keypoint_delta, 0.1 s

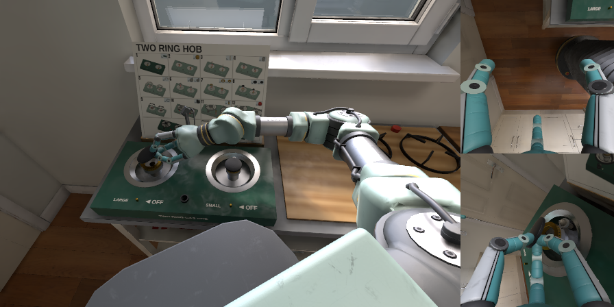R -212 438 388, -91 41 -2, 41 91 1, 1, tips 0 -14 146, 5 3 145, -5 2 145. L -501 271 118, 0 100 0, 90 0 43, 142, tips 0 82 147, 71 -41 147, -71 -41 147. Base. Head -25 49. Camera 558, 0 75 66, 100 0 0

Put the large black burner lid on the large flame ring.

R501504500493485500503508500t500518490i478486482m523487481 L500500500 B500500500
